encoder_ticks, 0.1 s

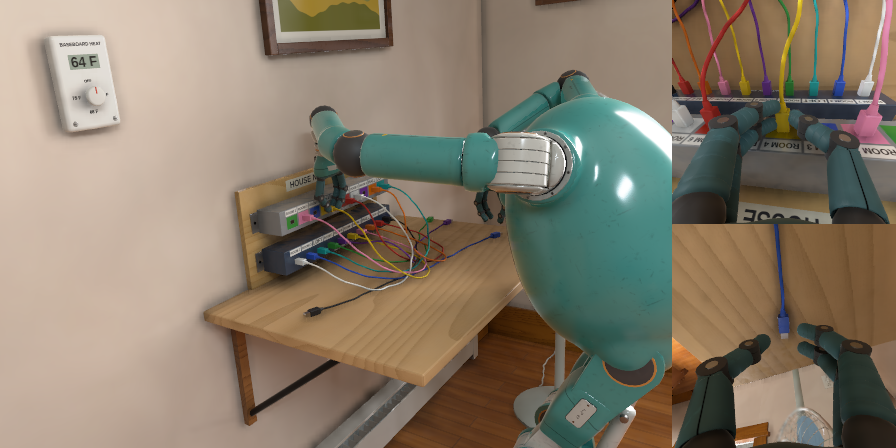R joints 101 97 -97 134 85 -73 79, 343 -340 66, -2 -12 -99, 94 -34 2, 29, tips 0 -24 146, 12 23 147, -12 23 146. L joints 106 35 -64 58 87 -90 -49, 635 56 177, 10 -12 -99, 10 99 -11, 8, tips 0 12 145, 12 -12 146, -12 -14 147. Torso joints 437. Base. Camera -298 1232 553, 59 -76 -27, -80 -60 -9
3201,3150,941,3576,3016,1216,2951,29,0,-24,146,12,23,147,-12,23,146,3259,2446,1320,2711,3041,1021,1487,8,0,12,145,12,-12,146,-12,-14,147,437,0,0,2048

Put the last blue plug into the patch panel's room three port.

3201,3151,941,3576,3017,1215,2951,30,0,-25,145,12,22,147,-12,23,146,3263,2449,1312,2716,3048,1026,1490,0,0,-5,137,12,0,141,-12,-1,141,437,0,0,2048
